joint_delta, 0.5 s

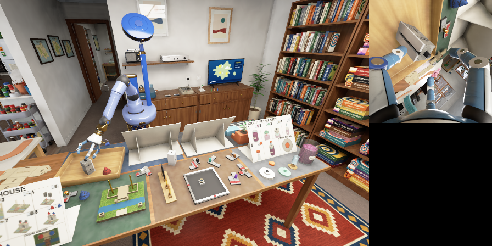R joints 7 50 -26 97 37 -8 -7, 621 -356 143, 48 -57 -67, 46 -49 75, 92, tips 0 -60 147, 44 25 147, -44 26 147. Torso joints 580. Base. Camera 1598 16 801, -84 28 -47, 32 95 -2

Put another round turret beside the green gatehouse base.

R462460461531509523495495t500509500i501501500m500500500 B500500500
